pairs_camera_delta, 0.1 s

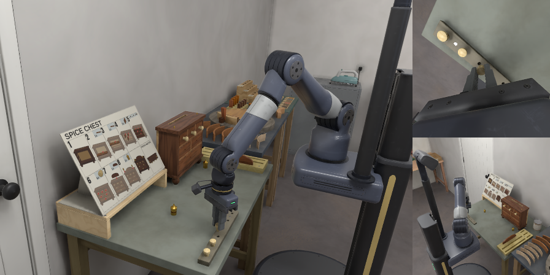R 39 278 1056, -7 94 33, -60 -30 74, 18. Base. Camera 685, 5 -94 -35

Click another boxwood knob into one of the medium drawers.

position x=-6 y=-24 z=+27 rotation rx=-5.1 ry=+4.4 rz=+6.9 grip=-9 | base forward=+0 left=+0 turn_left=+0.0
